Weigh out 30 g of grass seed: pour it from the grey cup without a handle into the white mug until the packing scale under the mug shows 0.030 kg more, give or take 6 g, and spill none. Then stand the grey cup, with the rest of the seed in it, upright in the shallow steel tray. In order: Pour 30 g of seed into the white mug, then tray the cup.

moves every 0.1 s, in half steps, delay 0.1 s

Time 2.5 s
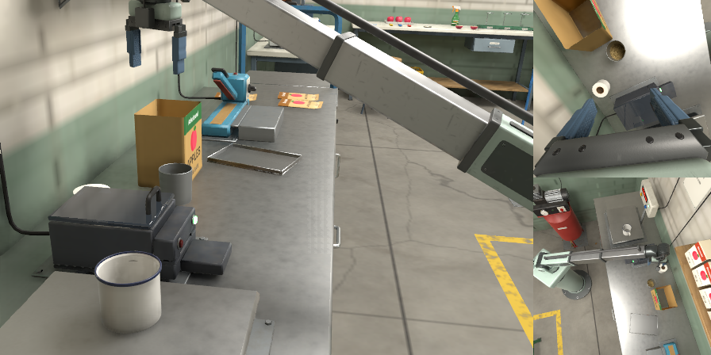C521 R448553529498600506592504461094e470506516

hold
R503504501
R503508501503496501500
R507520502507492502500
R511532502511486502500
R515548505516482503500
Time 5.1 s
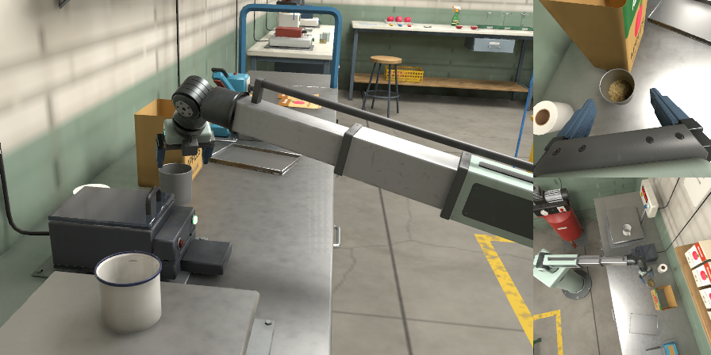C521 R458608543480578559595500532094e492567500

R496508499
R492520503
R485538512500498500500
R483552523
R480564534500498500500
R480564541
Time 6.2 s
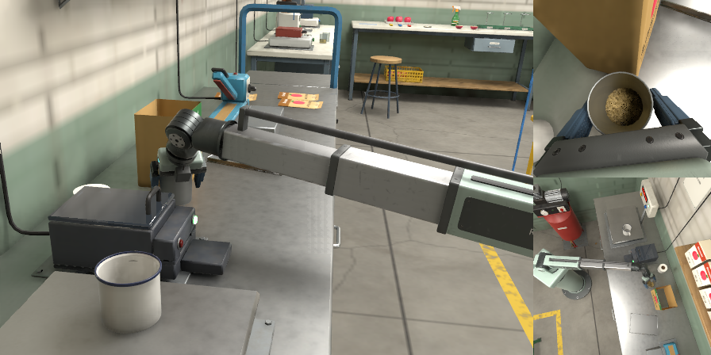C521 R451628555480579558594500533094e486585510

hold
R500500500
R500500500500500500460
R500500500500500500460
R500500500500500500460
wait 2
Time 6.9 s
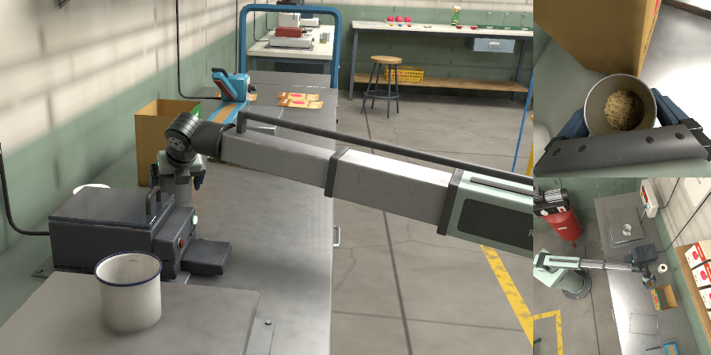C521 R451629556479578558594500533094e485586511

R500500500500500500460
R500500500500500500490
R500500500500500500490
R500500500500500500490
hold
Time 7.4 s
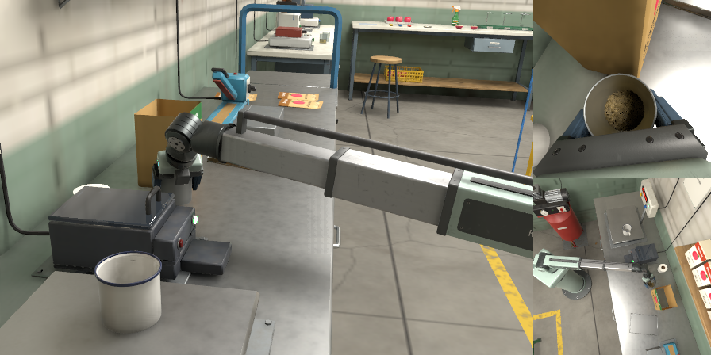C521 R451629556479578558594500533082e485586511

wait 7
R499490498
R499476498
R500454494500498500500
R500432489
R501412478500498500500
R501398468500496500500
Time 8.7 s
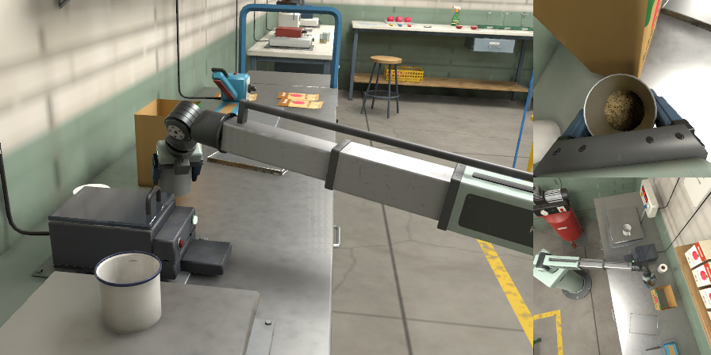C521 R451621554479579558594500534082e486579510

R502396453500494500500
R502400440500494500500
R503414425496494501500
R503426412492494503500
R504442403489492504500
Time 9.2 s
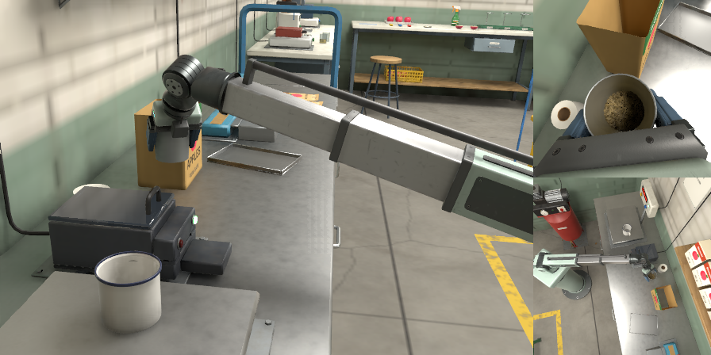C521 R451596541476579556592501538082e488556499

R503454393484492503500
R504466386480492505500
R503474382478492504500
R504480378474492505500
R503484382474492505500
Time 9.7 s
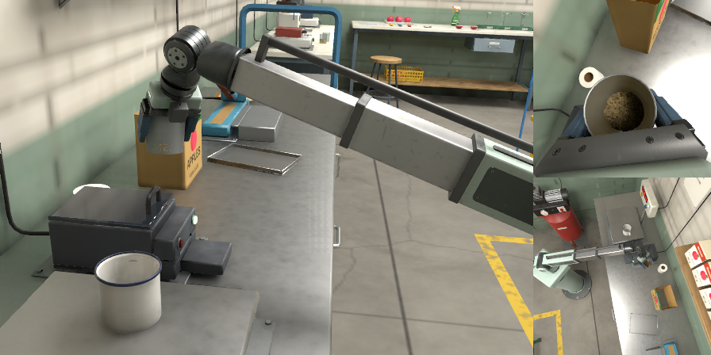C521 R452585513470585543589510544083e492543482

R504488380474490505500
R506488379472490504500
R505490377470490504500
R505492375469490502500
R504494373469492502500
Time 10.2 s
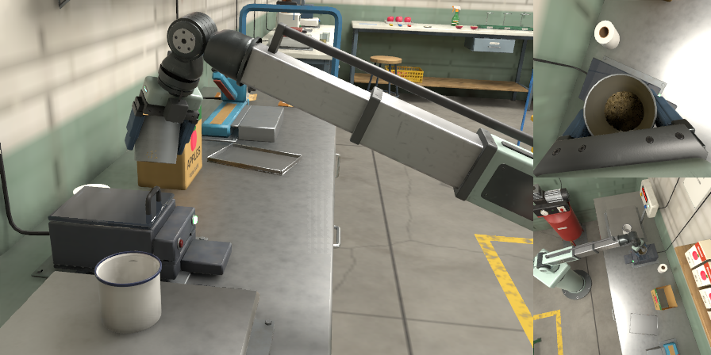C521 R453581483464591519585524547083e497537466

R504494378469492502500
R505494377469492502500
R506494379471490502500
R506496379471490502500
R507498375470492500500
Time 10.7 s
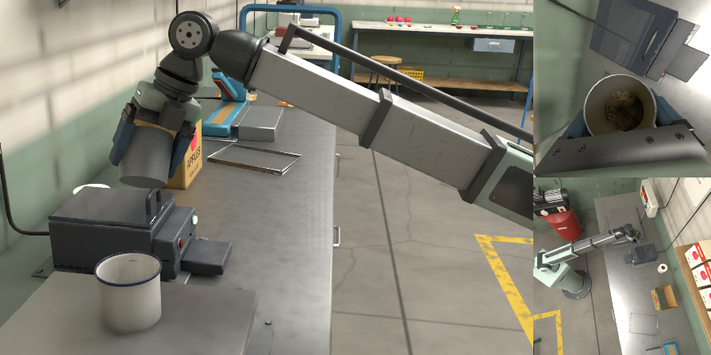C521 R455580451461592492581538545083e500536452

R507498377470492500500
R506500379472492499500
R506502379475494500500
R506506379477494500500
R507510381478494499500
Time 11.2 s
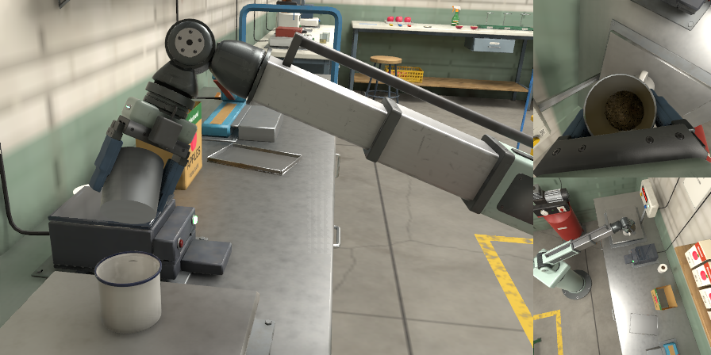C521 R456580419463587467578549539083e501539436

R506518384478494499500
R505524394480496498500
R505524413478496499500
R504512450472498499500
R502502482463498498500
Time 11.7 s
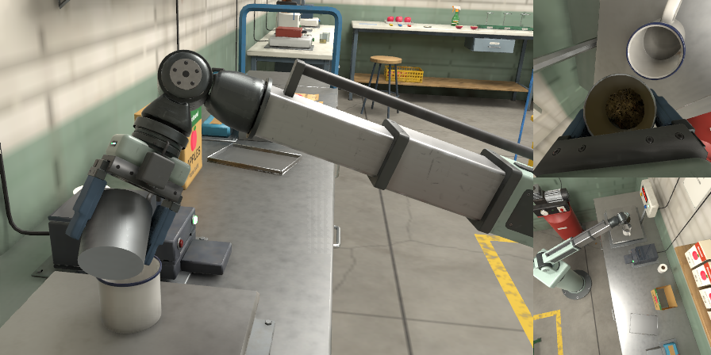C521 R457584391465580450577555533083e501547421

R499496504461500497500
R499494504461500497500
R500492506465500497500
R500492506472500499500
R499494504482500498500
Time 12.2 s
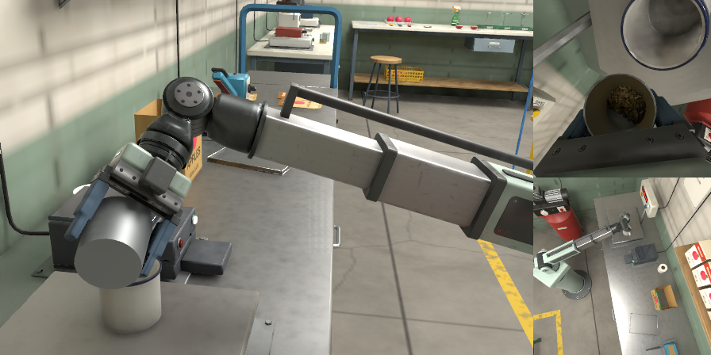C521 R458584389467560427578561515083e501556430

R499496503489500500500
hold
R500500500497500499500
hold
R500500500
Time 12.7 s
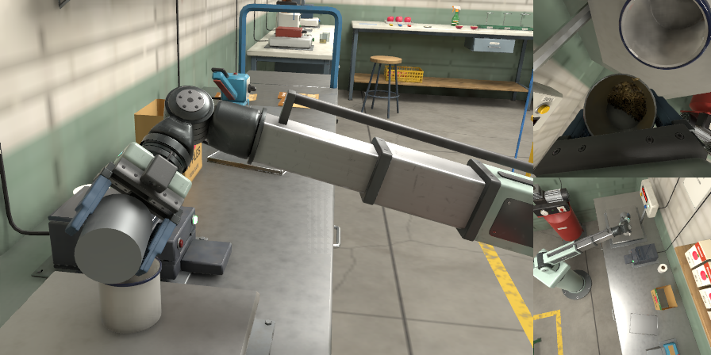C521 R458583390467553422578562509083e501559434

hold
hold
hold
R501502502496500501500
R501504504492500501500
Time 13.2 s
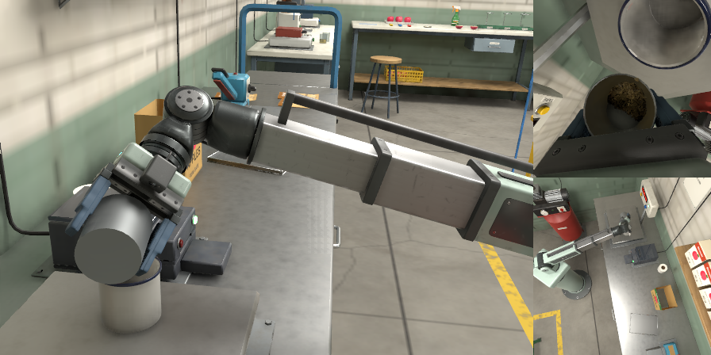C521 R458583390468553422579561509082e500559434

R503506508487500498500
R501508510482500498500
R501508510478500499500
R501508508478500499500
R499504504485500499500
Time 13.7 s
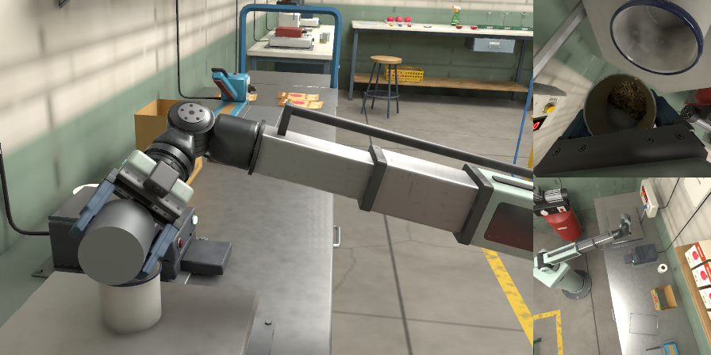C521 R458585392468543416579561501082e501565438

R499498504489500500500
R498496513491500499500
R500496517491500499500
R501498496494500500500
R502500476
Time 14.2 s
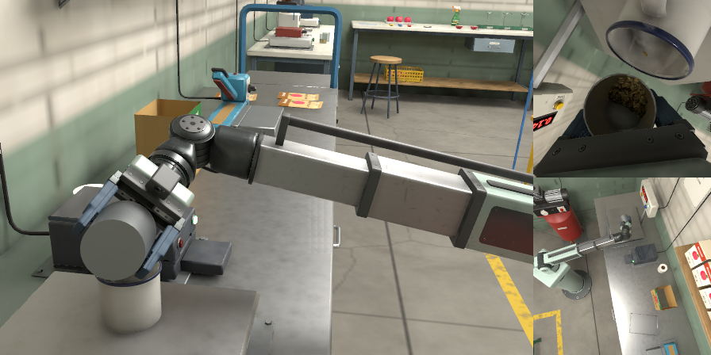C521 R458585394468534412579561495083e501570443

R501500491
R499500522
R498498518
R500500494
hold
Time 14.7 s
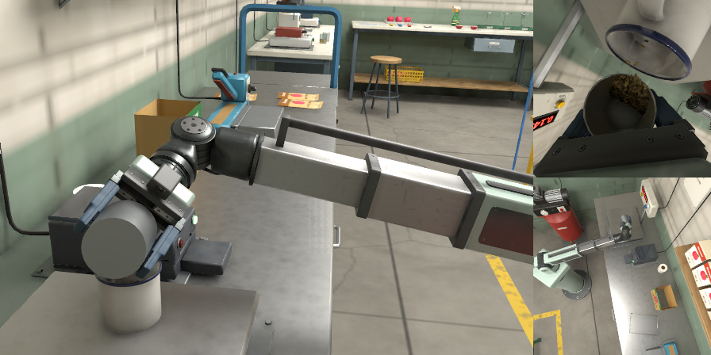C521 R458585394468533411579561494083e501570443

R502500493
hold
R500500500
hold
hold
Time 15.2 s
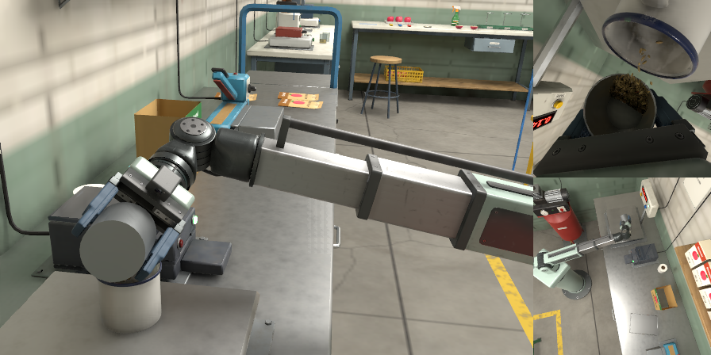C521 R458585392468533411579561494083e501570441

R498498507497500499500
R498496518493500498500
R500496506
R503498480496500501500
R502498480
